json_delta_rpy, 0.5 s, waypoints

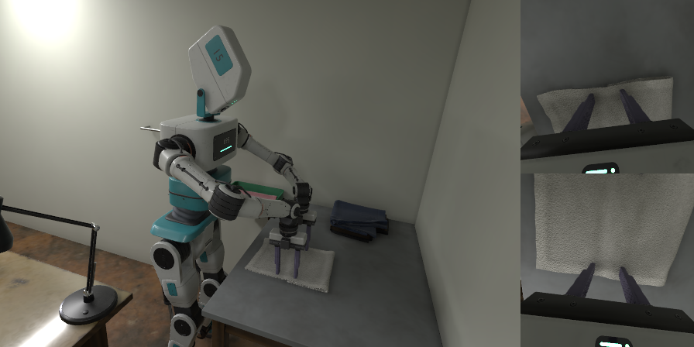R 466 -113 23, 6 0 -100, 100 -1 6, 58. L 465 91 22, 5 0 -100, 100 0 5, 61. Base. Camera 664 -1104 751, -30 90 -32, 94 33 6

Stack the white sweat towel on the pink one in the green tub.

{"right": {"position": {"x": -0.1, "y": -0.1, "z": -1.1}, "rotation": {"roll": 0.0, "pitch": 0.1, "yaw": 0.0}, "grip": 0.48}, "left": {"position": {"x": -0.1, "y": -0.2, "z": -1.3}}, "base": {"forward": 0.4, "left": -0.1, "turn_left": 0.0}}
